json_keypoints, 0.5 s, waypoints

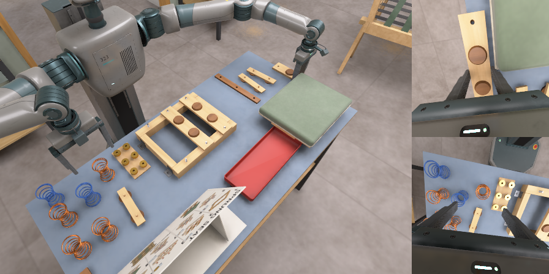R 434 -338 1052, 0 0 -100, 0 100 0, 128. L 663 658 875, 1 0 -100, -4 -100 0, 57. Base. Camera 1018 -389 1771, -41 41 -82, 73 68 -2
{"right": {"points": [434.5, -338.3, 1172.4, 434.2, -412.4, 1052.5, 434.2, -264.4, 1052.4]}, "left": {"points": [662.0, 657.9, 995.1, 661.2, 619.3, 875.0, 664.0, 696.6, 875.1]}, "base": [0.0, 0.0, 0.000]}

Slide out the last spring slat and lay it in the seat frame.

{"right": {"points": [434.2, -338.4, 1172.5, 434.0, -412.3, 1052.5, 434.0, -264.3, 1052.5]}, "left": {"points": [659.1, 646.1, 1140.3, 658.4, 613.5, 1020.3, 660.8, 678.7, 1020.4]}}
